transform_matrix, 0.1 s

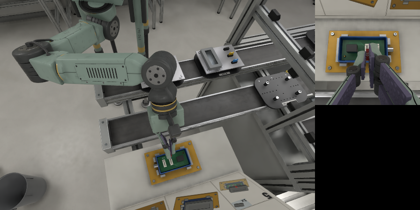R 744 324 81, 53 20 -82, 35 -94 0, 4. Base. Camera 834 279 568, -43 -1 -90, -9 100 4
matrix: 0.768 0.354 0.534 0.744 0.290 -0.935 0.202 0.324 0.571 0.000 -0.821 0.081; gripper: 0.004
base: 0.000 0.000 0.000

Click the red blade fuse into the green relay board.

matrix: 0.768 0.354 0.534 0.751 0.291 -0.935 0.202 0.328 0.571 0.000 -0.821 0.076; gripper: 0.000
